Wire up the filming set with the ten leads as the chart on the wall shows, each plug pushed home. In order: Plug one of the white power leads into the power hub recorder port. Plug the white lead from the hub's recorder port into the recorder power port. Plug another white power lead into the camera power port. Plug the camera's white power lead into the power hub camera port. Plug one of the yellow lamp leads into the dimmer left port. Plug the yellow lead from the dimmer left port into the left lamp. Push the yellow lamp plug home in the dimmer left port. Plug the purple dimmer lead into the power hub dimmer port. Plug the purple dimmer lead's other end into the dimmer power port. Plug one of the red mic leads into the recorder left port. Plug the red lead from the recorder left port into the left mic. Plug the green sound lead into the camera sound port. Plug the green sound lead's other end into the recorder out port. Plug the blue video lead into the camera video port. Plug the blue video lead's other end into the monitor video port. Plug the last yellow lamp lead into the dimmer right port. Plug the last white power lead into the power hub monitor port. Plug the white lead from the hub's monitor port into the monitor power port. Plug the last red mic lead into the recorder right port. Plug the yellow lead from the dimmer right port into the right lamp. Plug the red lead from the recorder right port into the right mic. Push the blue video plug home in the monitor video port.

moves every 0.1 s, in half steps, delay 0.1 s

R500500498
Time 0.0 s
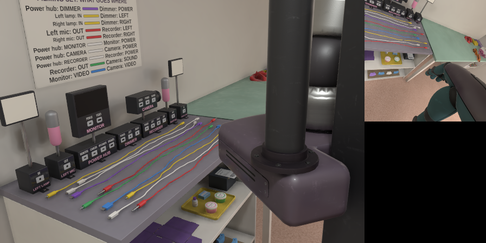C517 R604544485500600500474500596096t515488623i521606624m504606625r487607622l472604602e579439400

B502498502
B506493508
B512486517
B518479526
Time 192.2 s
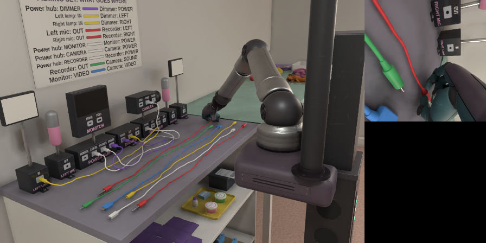C517 R537631659532578554415500552002t518534606i519558608m506544568r490540560l479540555e569532554

R492380483496466498500t501505497i501494497m500500497r500501497l500501498
R485374470496458498500t500506497m500500497l500501498e581450468
R470380453496452498500t500508496i501492496l500501498
R458390438498448498500t500509495i502491494m500501498r499501499
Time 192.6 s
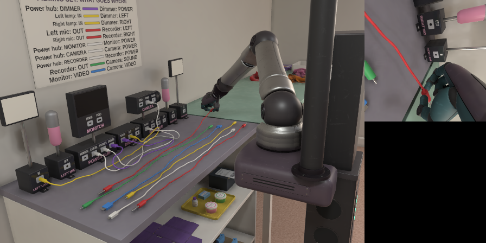C517 R536614657524578557407502537002t518534606i518558608m506544564r490541557l478541552e581524549

R443408420496448498500t501510495i502489494
R436426408496446498500t501512494i502488493m500501499r500502499
R429442397496448500500t501513493i503487492
R426454392496446500500
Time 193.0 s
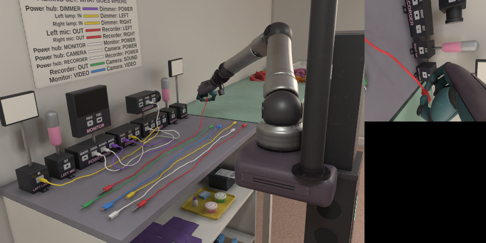C517 R526600646509579561401504510003t518534606i518558608m506545563r490542556l478542551e589518544

R424460388496448500500
R422464388496448502500
R420466388498448502500
R420470388498446502500
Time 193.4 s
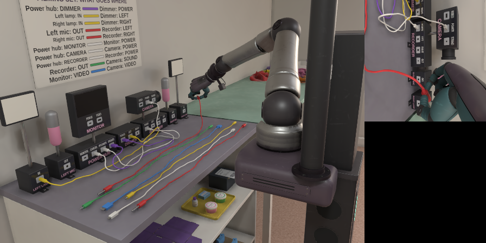C517 R514594629493580560402504483003t518534606i518558608m506545563r490543556l478542551e594516541

R418482390498446502500
R416498396498446504500
R416528412498448504500
R418558432498448504500
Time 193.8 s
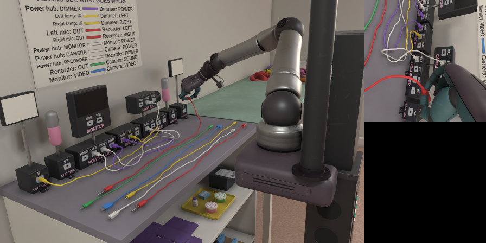C517 R500591613476580555410503456003t518534606i518558608m506545563r490543556l478542551e595518542

R428588459500448504500
R437608484500448504500t501512494i502488493
R445618503499448506500t501510494i502489493
R444618515501450506500t501509495i502490494
